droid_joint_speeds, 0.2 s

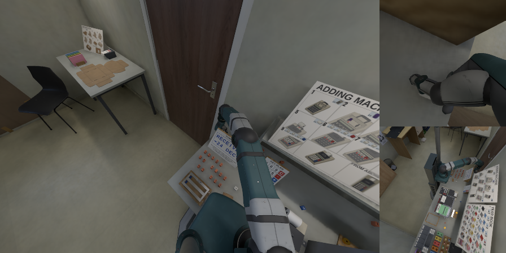R joints -37 80 43 57 -117, 614 364 16, 54 -26 -80, -71 36 -60, 0, tips 64 45 113, 20 47 121, 5 37 105. Torso joints 707. Base. Camera -2 219 850, 46 36 -81, 62 -79 0

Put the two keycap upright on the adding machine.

[0.00, 0.05, -0.05, 0.00, 0.00, 1.00, 0.000, 0.000, 0.000, 0.000, 0.000, 0.000, 0.000, 0.000, 0.000, 0.000, 0.000, 0.000, 0.00]
